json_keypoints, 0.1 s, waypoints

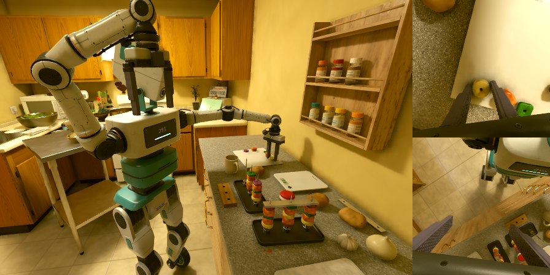R 323 -185 1383, 0 0 -100, 0 100 0, 128. L 530 585 936, 0 1 -100, -94 35 0, 43. Base. Camera 779 -590 1487, -51 79 -33, 84 54 -2
{"right": {"points": [323.2, -185.3, 1503.4, 323.2, -259.3, 1383.4, 323.3, -111.3, 1383.5]}, "left": {"points": [530.4, 584.3, 1055.6, 500.8, 596.2, 935.6, 560.1, 574.1, 935.5]}, "base": [0.0, 0.0, 0.000]}

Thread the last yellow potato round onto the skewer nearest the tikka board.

{"right": {"points": [323.2, -185.3, 1503.4, 323.2, -259.2, 1383.4, 323.3, -111.2, 1383.5]}, "left": {"points": [531.0, 585.6, 1056.8, 502.5, 596.2, 936.9, 558.8, 574.7, 936.8]}, "base": [0.0, 0.0, -0.001]}
